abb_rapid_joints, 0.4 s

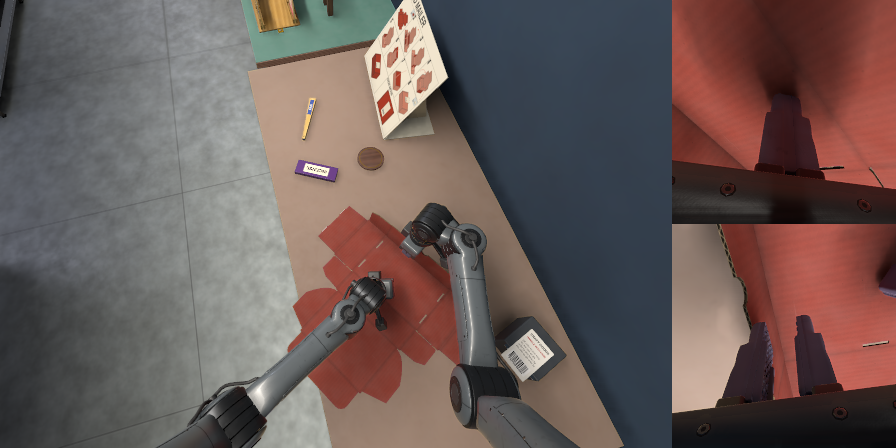R joints 10 1 4 80 -54 -90 4, 463 -212 93, 1 0 -100, -72 69 0, 22. L joints 4 -8 -47 67 6 -51 42, 377 -132 18, 29 -29 -91, 4 96 -29, 0. Torso joints 598. Base. Head 0 69. Camera 216 0 925, 36 0 -93, 0 -100 0
T_ROB_R: MoveAbsJ [9.9,0.9,3.9,80.2,-53.8,-89.6,3.7], vmax, fine, tool0;
T_ROB_R: g_MoveTo 21.8;
T_ROB_L: MoveAbsJ [3.9,-8.0,-46.9,66.8,5.5,-51.1,41.9], vmax, fine, tool0;
T_ROB_L: g_MoveTo 0.0;
Set_torso [598.0];
Set_base [0.0,0.0,0.0];
Set_head [0.0,68.8];

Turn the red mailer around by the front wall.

T_ROB_R: MoveAbsJ [14.5,5.5,1.1,71.3,-50.6,-83.2,1.7], vmax, fine, tool0;
T_ROB_R: g_MoveTo 56.9;
T_ROB_L: MoveAbsJ [4.2,-8.2,-47.1,65.0,5.8,-49.7,42.0], vmax, fine, tool0;
Set_base [0.1,-0.1,0.0];
